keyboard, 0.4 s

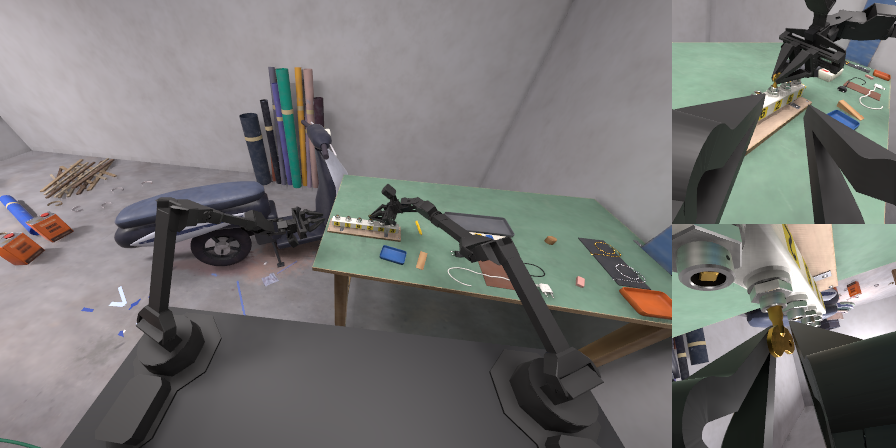R 156 621 753, -77 55 32, -39 -1 -92, 10. L -58 567 674, 94 6 34, 34 0 -94, 26. Camera 1514, 0 66 75, 100 0 0

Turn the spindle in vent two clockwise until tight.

R> d1 f7 k5 e7 l7
